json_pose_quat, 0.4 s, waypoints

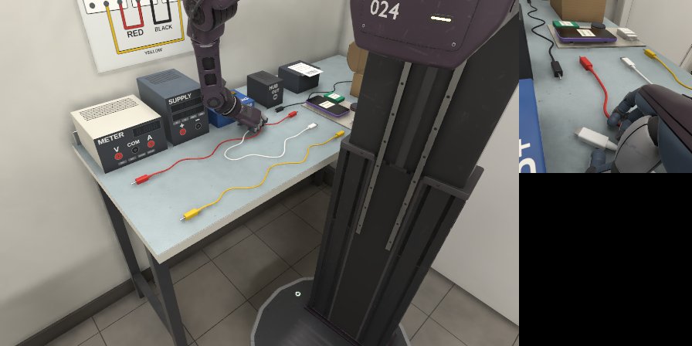R -161 -486 783, -39 -29 -87, -59 80 0, 18, tips 14 19 91, 14 63 92, 5 37 62, -8 33 55, -18 33 50. Base. Camera 528 128 1322, -60 -50 -62, -65 76 2
{"arm": {"position": [-0.161, -0.486, 0.783], "rotation": [0.240, 0.303, -0.919, 0.077], "gripper": 0.018, "thumb": [0.014, 0.019, 0.091], "index": [0.014, 0.063, 0.092], "middle": [0.005, 0.037, 0.062], "ring": [-0.008, 0.033, 0.055], "little": [-0.018, 0.033, 0.050]}, "base": [0.000, 0.000, 0.000]}

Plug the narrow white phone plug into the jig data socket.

{"arm": {"position": [-0.161, -0.487, 0.776], "gripper": 0.017, "thumb": [0.014, 0.019, 0.090], "index": [0.015, 0.056, 0.090], "middle": [0.005, 0.037, 0.061]}}
